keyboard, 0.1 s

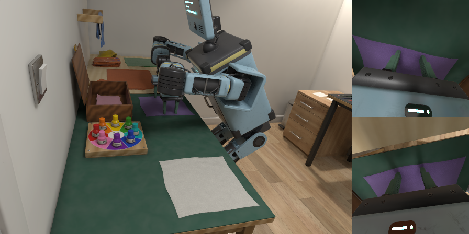R -38 535 1351, 0 100 0, 95 0 30, 50. L 27 536 1134, 0 100 0, -96 0 -29, 50. Base. Camera 551, 5 44 89, 99 -11 0

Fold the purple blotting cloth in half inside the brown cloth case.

R> f2 L> f1
